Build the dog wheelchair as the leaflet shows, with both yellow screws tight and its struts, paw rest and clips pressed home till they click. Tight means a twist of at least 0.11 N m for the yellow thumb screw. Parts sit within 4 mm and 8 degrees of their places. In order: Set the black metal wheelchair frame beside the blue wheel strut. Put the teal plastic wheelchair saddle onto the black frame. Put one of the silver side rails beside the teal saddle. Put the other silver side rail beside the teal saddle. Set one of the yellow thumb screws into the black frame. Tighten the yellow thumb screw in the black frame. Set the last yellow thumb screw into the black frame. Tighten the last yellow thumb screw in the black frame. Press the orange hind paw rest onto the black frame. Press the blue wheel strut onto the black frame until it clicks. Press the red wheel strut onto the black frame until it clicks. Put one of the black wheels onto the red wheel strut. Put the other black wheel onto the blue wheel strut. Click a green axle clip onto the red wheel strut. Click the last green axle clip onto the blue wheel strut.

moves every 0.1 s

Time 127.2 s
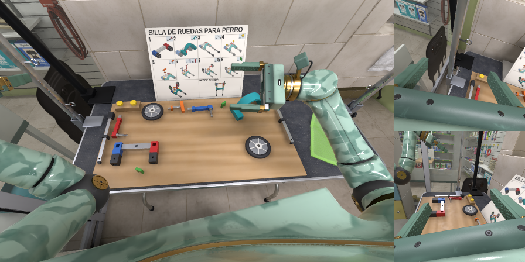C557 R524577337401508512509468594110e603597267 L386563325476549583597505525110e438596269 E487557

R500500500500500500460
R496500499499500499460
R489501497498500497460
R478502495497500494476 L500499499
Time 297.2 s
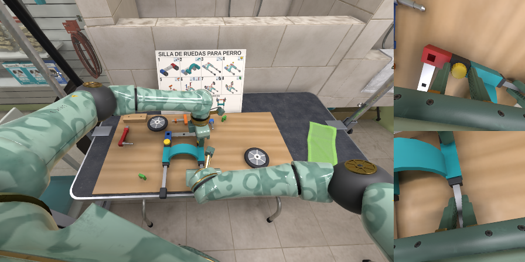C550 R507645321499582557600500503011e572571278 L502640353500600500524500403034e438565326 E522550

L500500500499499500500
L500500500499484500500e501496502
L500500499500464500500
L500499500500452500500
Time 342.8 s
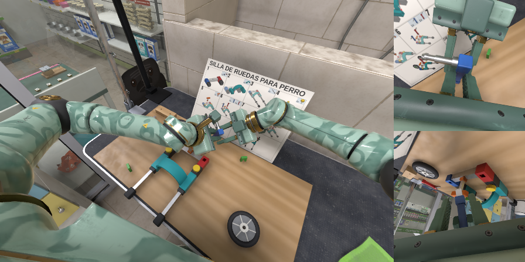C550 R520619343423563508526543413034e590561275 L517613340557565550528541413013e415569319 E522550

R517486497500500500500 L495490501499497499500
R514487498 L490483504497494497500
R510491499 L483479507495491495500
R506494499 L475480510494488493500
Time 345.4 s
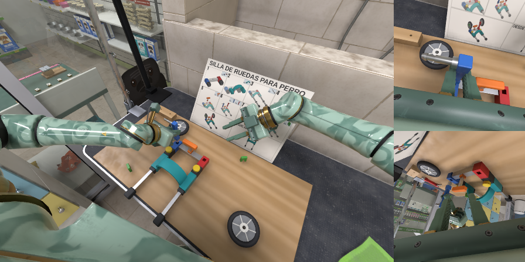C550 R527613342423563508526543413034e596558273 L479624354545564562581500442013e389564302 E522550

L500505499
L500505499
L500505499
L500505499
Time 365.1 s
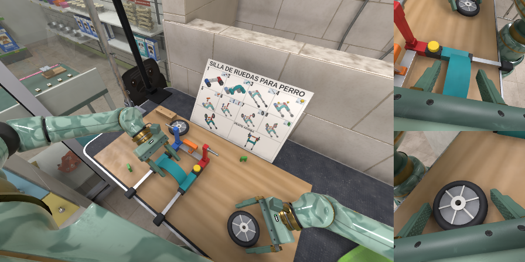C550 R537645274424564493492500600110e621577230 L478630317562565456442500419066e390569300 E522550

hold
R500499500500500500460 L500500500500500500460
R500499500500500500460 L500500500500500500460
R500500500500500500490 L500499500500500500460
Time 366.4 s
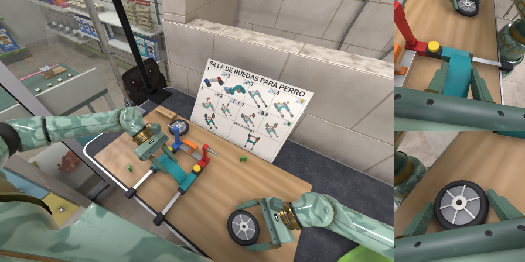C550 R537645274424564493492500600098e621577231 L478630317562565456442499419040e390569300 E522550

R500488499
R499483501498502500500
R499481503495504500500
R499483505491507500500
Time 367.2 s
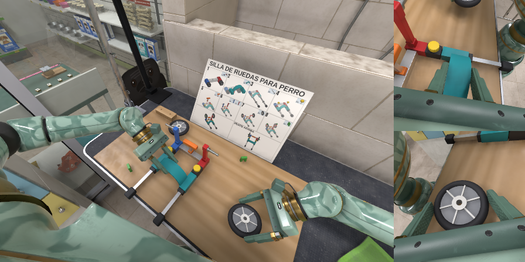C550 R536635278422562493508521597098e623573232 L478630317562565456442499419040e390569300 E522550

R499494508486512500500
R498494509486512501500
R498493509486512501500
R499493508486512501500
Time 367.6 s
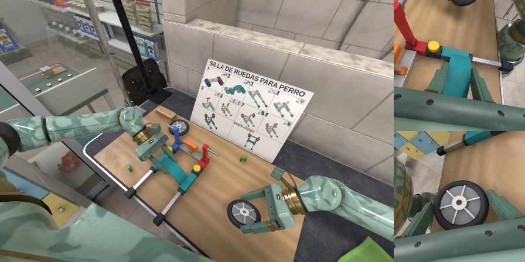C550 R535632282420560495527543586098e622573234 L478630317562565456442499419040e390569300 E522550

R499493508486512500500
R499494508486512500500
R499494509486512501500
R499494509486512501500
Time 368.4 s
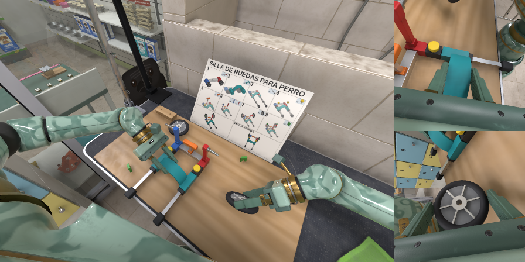C550 R534627290418557500551573545098e621571237 L478630317562565456442499419040e390569300 E522550

R499494509486512500500
R499494509486512500500
R499494509486512501500
R499493508486512501500
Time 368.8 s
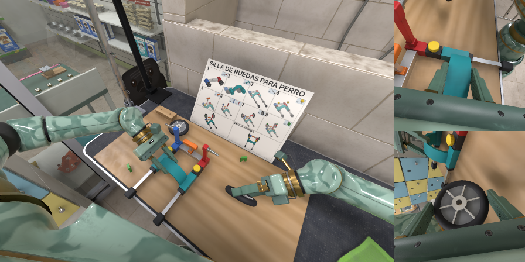C550 R534624294418557503556581518098e621569239 L478630317562565456442499419040e390569300 E522550

R499493508486512500500
R499494508486512500500
R499494509486512501500
R499494509486512501500
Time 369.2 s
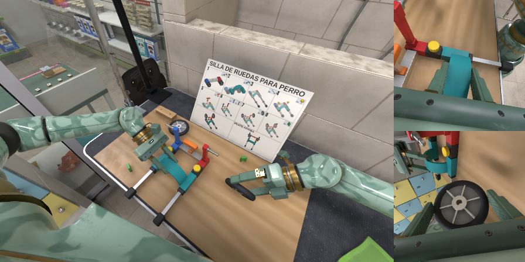C550 R534622298418557506556582490098e621568241 L478630317562565456442499419040e390569300 E522550

R499494508486512500500
R499494508486512500500
R499494509486512501500
R499494508486512501500
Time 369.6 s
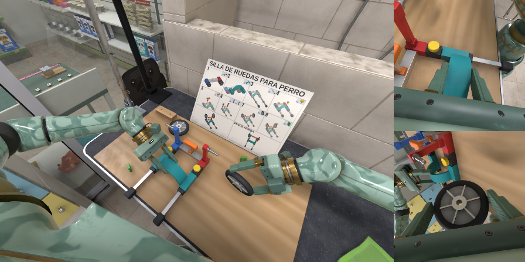C550 R533619301418557508551578463098e621566244 L478630317562565456442499419040e390569300 E522550

R499494508486512501500
R499494508486512500500
R499494508486512500500
R500494509486512500500
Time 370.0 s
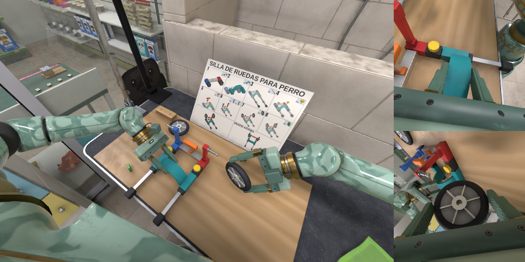C550 R533617305420559511541568439098e620563246 L478630317562565456442499419040e390569300 E522550

R500494509486512501500
R499494508486512501500
R499494508485512501500
R499494508486512500500
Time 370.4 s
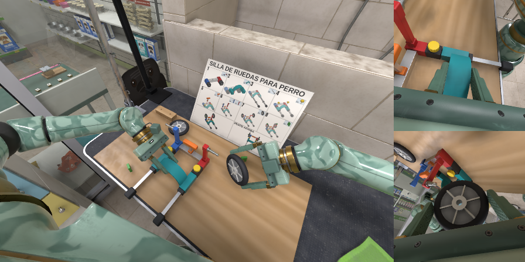C550 R532615309421560513527553419098e619560250 L478630317562565456442499419040e390569300 E522550

R499494508486512500500
R499494508486512500500
R500494508486512501500
R500494509486512501500
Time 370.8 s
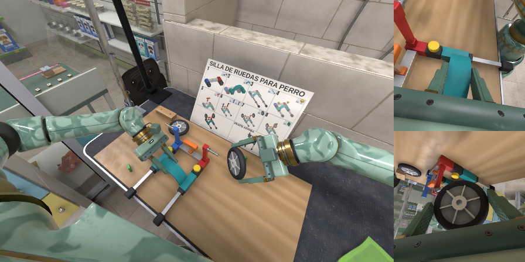C550 R532612313423562514510534407098e618556253 L478630317562565456442499419040e390569300 E522550

R499494508486512500500
R499494508486512500500
R500494508486512501500
R500494508486512501500
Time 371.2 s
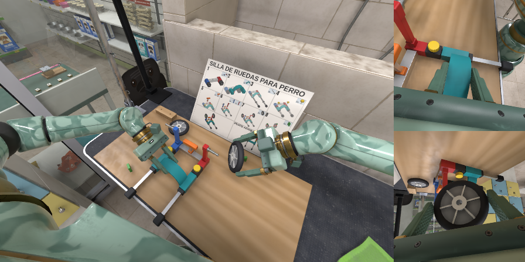C550 R532610317425564514492513401098e617553256 L478630317562565456442499419040e390569300 E522550

R499494508486512500500
R499494508486512500500
R499494508486512501500
R499494507486512501500
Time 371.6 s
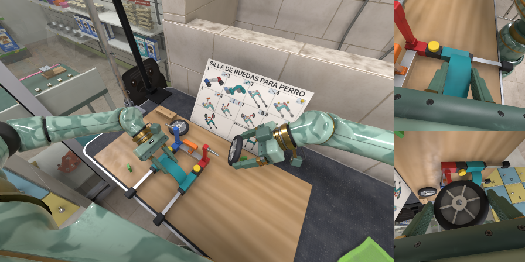C550 R531607320426566514474492404098e615549260 L478630317562565456442499419040e390569300 E522550

R500495507486512500500
R500494508486512500500
R499494508486512501500
R499494508486511501500
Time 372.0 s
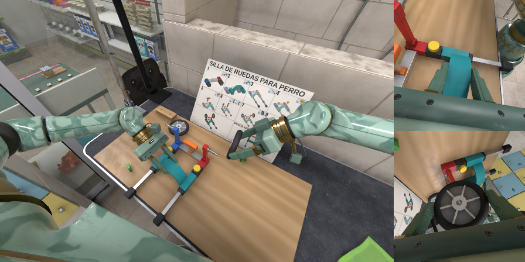C550 R531605324428568513458471414098e612545263 L478630317562565456442499419040e390569300 E522550

R499495506487510500500
R500496505491508500500
R500497503494505500500
R500498501497503500500
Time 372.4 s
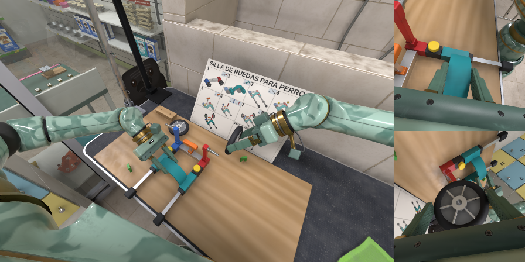C550 R531603326429570511448459425098e610543265 L478630317562565456442499419040e390569300 E522550

hold
hold
R497507496
R494517493501500501500e499506500
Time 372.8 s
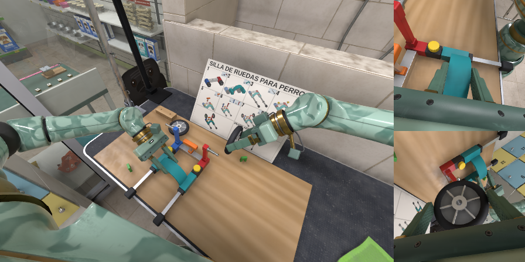C550 R531605326429570511447458426098e610543265 L478630317562565456442499419040e390569300 E522550

R491527489501501501500e499512500
R490532487
R489529489500501501500
R489522493
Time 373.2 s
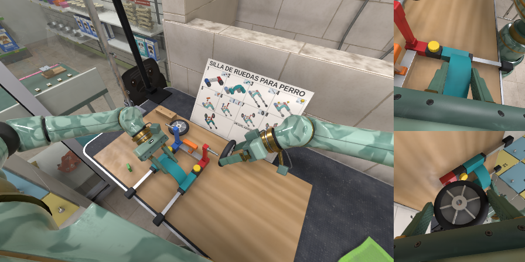C550 R527616322429569512447458426098e609549265 L478630317562565456442499419040e390569300 E522550

R491514496500501500500
R494507499
R498503500
hold
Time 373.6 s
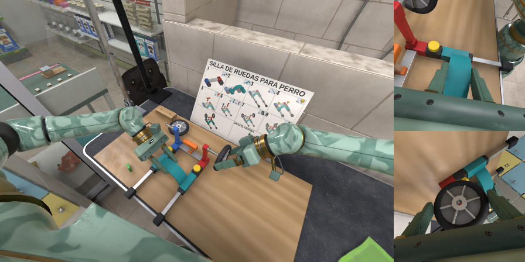C550 R524621321429569513446458427098e607552267 L478630317562565456442499419040e390569300 E522550

R500499499
hold
hold
R499499501
R497499502
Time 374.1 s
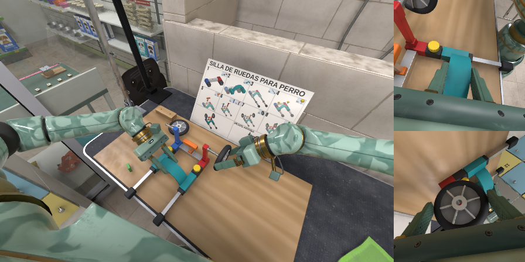C550 R524621321429569513446458427098e607552267 L478630317562565456442499419040e390569300 E522550

R496500502
R496500502
R496499503
R496499503
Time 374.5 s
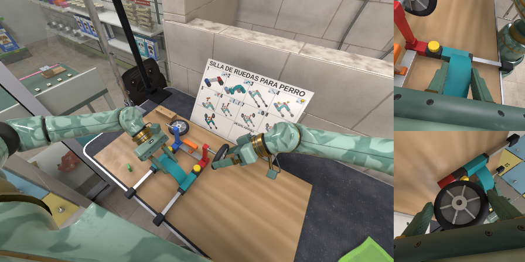C550 R522621322429569513446458427098e605552268 L478630317562565456442499419040e390569300 E522550

R496499502
R496499502
R496499503
R496499503
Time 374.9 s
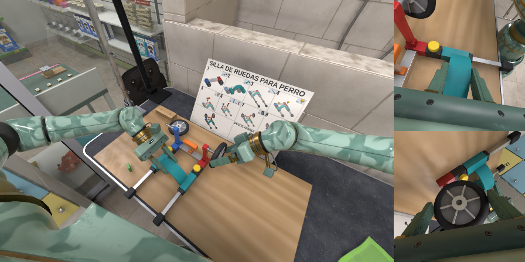C550 R520621324429569513446458427098e603552269 L478630317562565456442499419040e390569300 E522550

R496499503
R495499503
R495499503
R495499502501500500500
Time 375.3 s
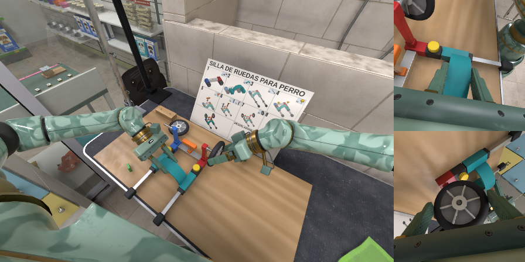C550 R518621325429569513446458427098e602552271 L477630317562566456443499418040e390569300 E522550

R494499503
R500500499500500500500 L500500499500500500500
hold
R502499498 L500499500
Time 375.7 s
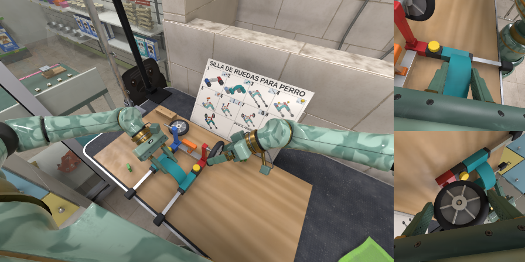C550 R518621325429569513446458427098e602552271 L477630317562565456443499418040e390569300 E522550

hold
hold
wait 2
R499499500
R497499501
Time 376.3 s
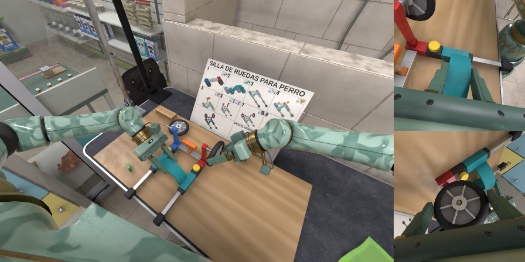C550 R518621325429569513446458427098e601552271 L477630317562565456443499418040e390569300 E522550

R496499502
R496499503
R495499503
R496499502501500501500
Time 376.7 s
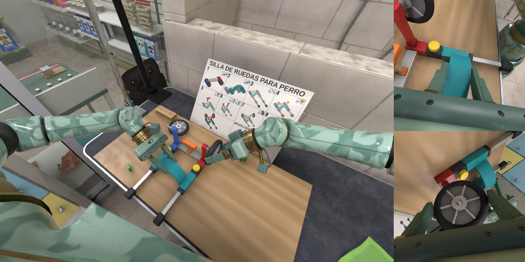C550 R516621326429569513446458427098e600553272 L477630317562565456443499418040e390569300 E522550

R496499502
R496499502
R496499502
R497499502
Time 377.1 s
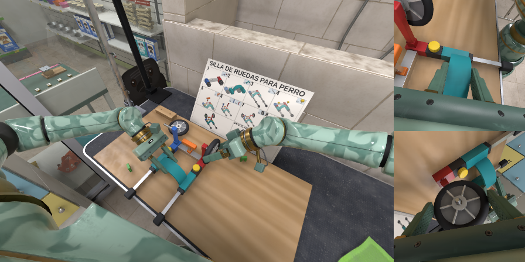C550 R515621327429569513446458427098e598553273 L477630317562565456443499418040e390569300 E522550

hold
hold
R500499499500500500512 L500499499500500500517
hold
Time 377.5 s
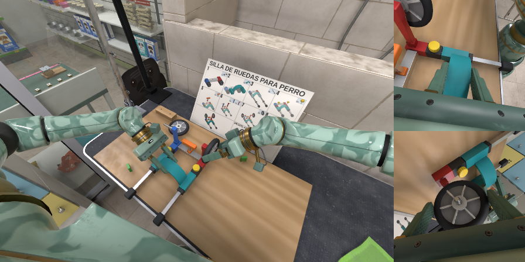C550 R514621328429569513446458427106e598553273 L477630317562565456443499418044e390569300 E522550

hold
L500500500
hold
R503497500 L498496501
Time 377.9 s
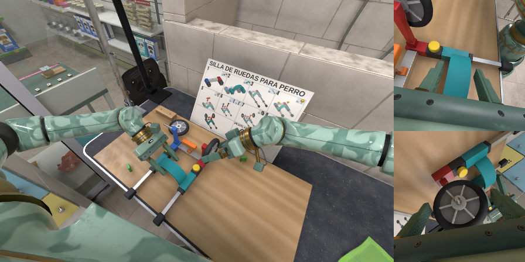C550 R514621328429569513446458427110e598553273 L477630317562565456443499418057e390569300 E522550

R506492499 L496491501
R511484498 L494482504
R515477496501499500500 L492473506
R514472496503496499500 L492467510501499501500
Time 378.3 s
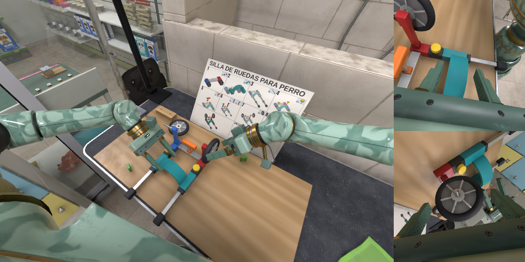C550 R519615327429569513447459426110e602549271 L475623319562565456443499418057e387565300 E522550

R508469496505493498500 L492465516501498502500
R501468496507490496500 L495468526501496503500
R496468496510487496500 L497474536502494504500
R492470496511485496500 L499483545503493505500
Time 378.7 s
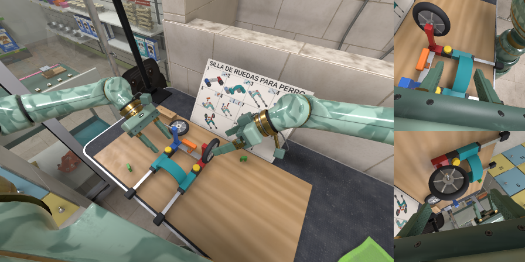C550 R520601325430571511456470415110e605539270 L472609330561569462448499414057e387560302 E522550

R492473496511485496500 L499491551503492505500
R492478496511485495500 L499497554503492505500
R492482497511485496500 L499500555503492506500
R492485497511486496500 L500505554503492506500
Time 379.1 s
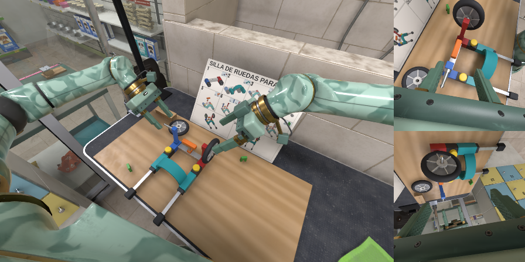C550 R516591324433574508476488404110e603533271 L472607353560575471458498409057e396561310 E522550

R493486497511486496500 L500511552503492505500
R493487496510485496500 L499520547503492505500
R492488496510485496500 L499529540503493505500
R492490497511485497500 L499538530503495504500
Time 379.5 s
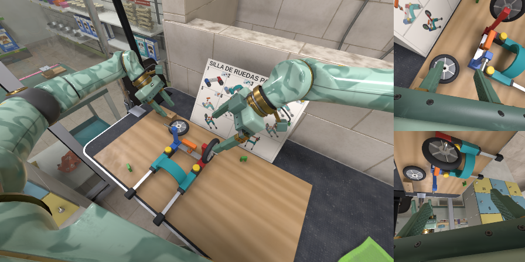C550 R514586323436576506494503400110e600528273 L471613371557579479468498405057e410563319 E522550

R492491497511485497500 L499543520503496503500
R493491497511486496500 L499538512502497502500
R492492496511486496500 L499528506501498502500
R492493496511485497500 L499517503
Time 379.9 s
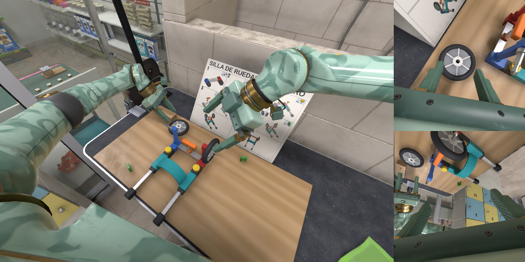C550 R510582321439579505519521404110e597525274 L470629379555582484473499404057e420568321 E522550

R493493497511485497500
R493494498511485497500
R492496498511485497500
R492497498511486497500
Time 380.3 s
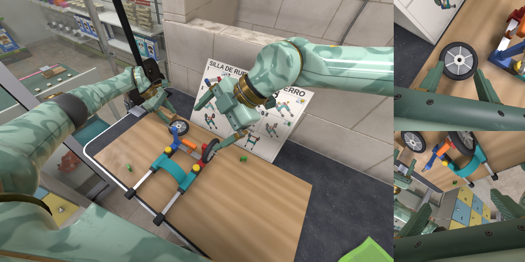C550 R506580321442581505542535416110e594523275 L470631380555582484473499404057e421568321 E522550

R492497497511486497500
R492497497511485497500
R492498498511485497500
R492499498511486496500
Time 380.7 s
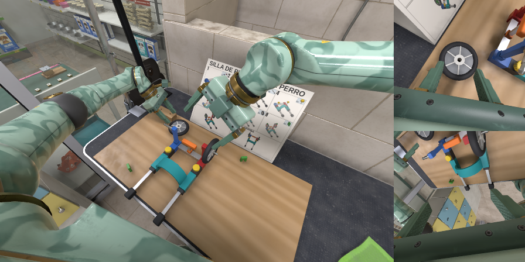C550 R503579320445583506560545434110e591521276 L470631380555582484473499404057e421568321 E522550

R492500498511486496500
R492501498511485497500
R492502498511485497500
R492502498511486497500
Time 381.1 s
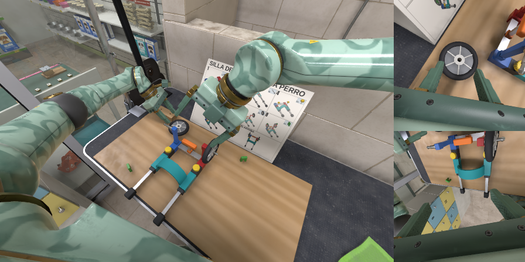C550 R499580319448585508575550457110e588520278 L470631380554582484473499404057e421568321 E522550

R492503498511486497500
R492504498511485497500
R492505498511485497500
R492506499512486497500
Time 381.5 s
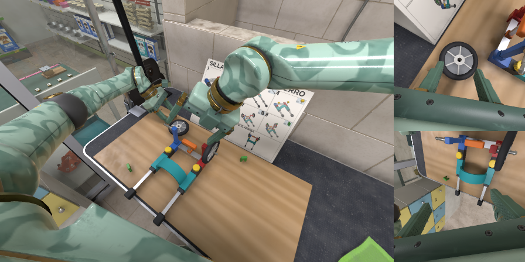C550 R496581319450586511584551484110e585520279 L470631380554582484473499404057e421568321 E522550

R492506499512486497500
R492507498511486496500
R491508498511486496500
R491509499512486497500
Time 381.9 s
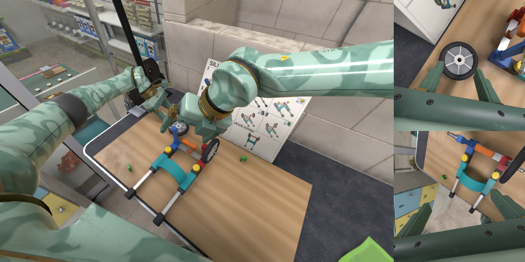C550 R492585318452586516588547511110e581519280 L470631380554582484473499404057e421568321 E522550

R492510499512486497500
R492511499511486496500
R491512499512486496500
R491513499512486496500
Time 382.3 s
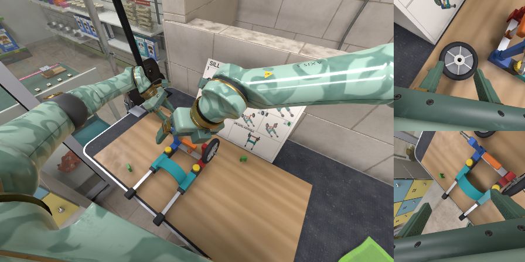C550 R488590318453586521585538537110e577520281 L470631380554582484473499404057e421568321 E522550

R491514499512486496500
R491516499512487496500
R491518499512487496500
R491522499512486496500
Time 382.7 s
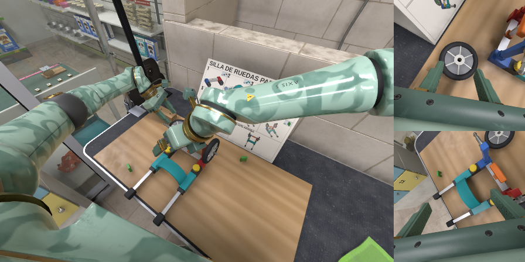C550 R485596318453585526578525557110e572522283 L470631380554582484473499404057e421568321 E522550

R491526499512487496500
R491530499512488496500
R491532499512488496500e484518505
R492527499510490497500e487517504
